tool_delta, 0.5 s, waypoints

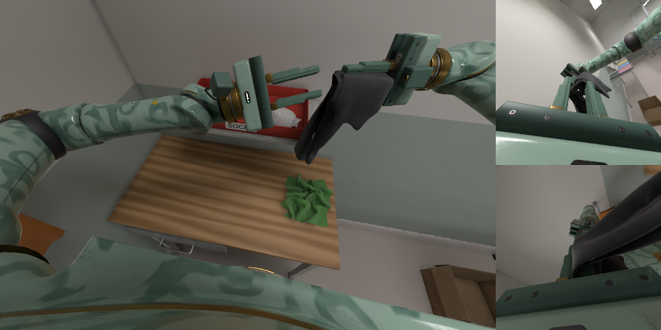R 183 180 331, -100 1 -7, 2 97 -24, 5. L 106 174 291, 97 -24 4, 21 75 -62, 25. Base. Head 11 54. Camera 1555, 0 81 58, 100 0 0

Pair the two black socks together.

R500500500500500500501 L474518491493484439500 B500500500
